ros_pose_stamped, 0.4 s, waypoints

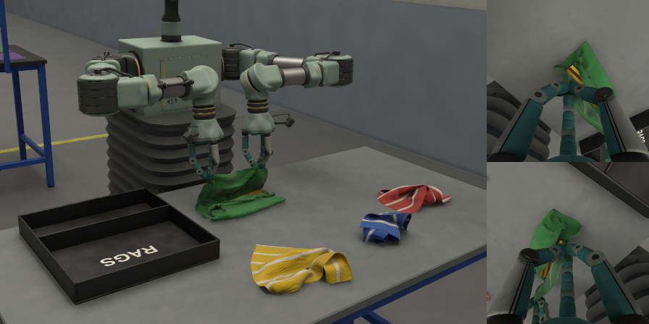R 395 -101 107, 13 0 -99, -99 0 -13, 1, tips 0 -11 145, 6 1 147, -8 3 148. L 383 83 97, 13 0 -99, 99 0 13, 1, tips 0 10 146, 7 -3 147, -9 -4 147. Base. Camera 1580 -873 655, -75 56 -34, 59 81 4
right_pose: {position: {x: 0.3952, y: -0.1006, z: 0.1067}, orientation: {x: -0.706, y: 0.705, z: -0.048, w: 0.048}}
right_gripper: {position: 0.0008}
right_thumb: {thumb_x: 0.0000, thumb_y: -0.0114, thumb_z: 0.1454}
right_index: {index_x: 0.0055, index_y: 0.0006, index_z: 0.1474}
right_middle: {middle_x: -0.0075, middle_y: 0.0031, middle_z: 0.1478}
left_pose: {position: {x: 0.3831, y: 0.0834, z: 0.0974}, orientation: {x: 0.705, y: 0.706, z: 0.045, w: 0.046}}
left_gripper: {position: 0.0015}
left_thumb: {thumb_x: 0.0000, thumb_y: 0.0096, thumb_z: 0.1461}
left_index: {index_x: 0.0065, index_y: -0.0026, index_z: 0.1474}
left_middle: {middle_x: -0.0089, middle_y: -0.0037, middle_z: 0.1473}
base: {forward: 0.0000, left: 0.0000, turn_left: 0.000}

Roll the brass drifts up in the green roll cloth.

right_pose: {position: {x: 0.4436, y: -0.0998, z: 0.0980}, orientation: {x: -0.703, y: 0.701, z: -0.085, w: 0.083}}
right_gripper: {position: 0.0332}
right_thumb: {thumb_x: 0.0000, thumb_y: 0.0121, thumb_z: 0.1306}
right_index: {index_x: -0.0276, index_y: -0.0157, index_z: 0.1173}
right_middle: {middle_x: 0.0259, middle_y: -0.0153, middle_z: 0.1184}
left_pose: {position: {x: 0.4333, y: 0.0833, z: 0.0903}, orientation: {x: 0.701, y: 0.703, z: 0.083, w: 0.081}}
left_gripper: {position: 0.0326}
left_thumb: {thumb_x: 0.0000, thumb_y: -0.0148, thumb_z: 0.1299}
left_index: {index_x: -0.0266, index_y: 0.0153, index_z: 0.1180}
left_middle: {middle_x: 0.0238, middle_y: 0.0139, middle_z: 0.1190}
base: {forward: 0.0002, left: 0.0000, turn_left: 0.000}
